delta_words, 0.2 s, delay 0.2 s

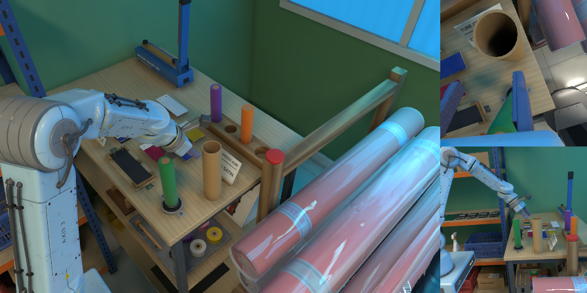R -69 694 691, 50 82 28, 49 0 -87, 63. Base. Camera 917, 0 69 72, 100 0 0

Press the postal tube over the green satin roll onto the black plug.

R right 55 up 19 away 9 cw 7 open 9 B500500500
